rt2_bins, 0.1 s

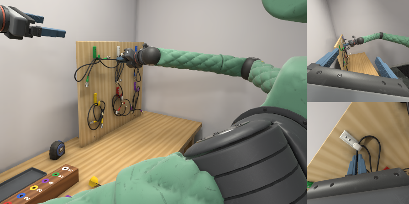R 972 -197 398, 97 17 -19, 4 -83 -56, 4. L 709 244 538, 18 -98 -7, -94 -15 -31, 110. Base. Camera -21 514 522, 69 -67 -27, -69 -72 5

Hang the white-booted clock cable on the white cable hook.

0 128 128 128 128 128 128 255 128 128 128 128 128 128 0 128 128 128
